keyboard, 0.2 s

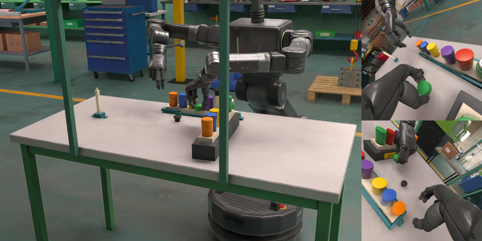R -100 500 1887, 0 100 0, -12 0 -99, 52, tips 15 13 124, 24 80 125, 7 80 125, -10 40 65, -22 40 58. L 59 543 1691, 0 100 0, 68 0 -73, 32, tips 15 -22 124, 23 -70 125, 6 -69 125, -10 -43 56, -22 -42 51. Base. Camera 632, -1 34 94, 100 3 0

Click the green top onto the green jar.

R> a39 r14 s5 e2 little 0 0 1 L> d22 r9 w13 e6 x15
